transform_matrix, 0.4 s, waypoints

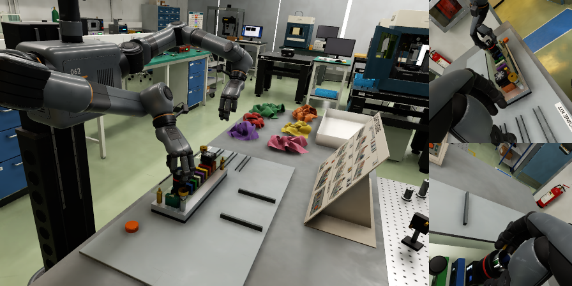R 500 -64 123, 0 -1 -100, 88 -47 0, 45, tips 17 16 123, 26 78 124, 6 78 125, -13 40 64. L 466 319 189, 0 0 -100, -18 98 0, 38, tips 17 -19 123, 26 -74 124, 6 -74 125, -13 -40 67. Base. Camera 888 -692 545, -38 83 -40, 89 44 7
right matrix: 0.467 0.884 -0.001 0.500 0.884 -0.467 -0.007 -0.064 -0.007 0.003 -1.000 0.123; gripper: 0.045; thumb: 0.017 0.016 0.123; index: 0.026 0.078 0.124; middle: 0.006 0.078 0.125; ring: -0.013 0.040 0.064
left matrix: -0.984 -0.178 -0.003 0.466 -0.178 0.984 -0.002 0.319 0.003 -0.002 -1.000 0.189; gripper: 0.038; thumb: 0.017 -0.019 0.123; index: 0.026 -0.074 0.124; middle: 0.006 -0.074 0.125; ring: -0.013 -0.040 0.067
base: 0.000 0.000 0.000

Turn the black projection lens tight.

right matrix: -0.323 0.946 0.000 0.501 0.946 0.323 -0.002 -0.064 -0.002 -0.001 -1.000 0.123; thumb: 0.017 0.017 0.123; index: 0.026 0.077 0.124; middle: 0.006 0.078 0.124; ring: -0.013 0.040 0.066
left matrix: -0.985 -0.170 -0.003 0.466 -0.170 0.985 -0.001 0.319 0.003 -0.001 -1.000 0.189; ring: -0.013 -0.041 0.066
base: 0.000 0.000 0.001
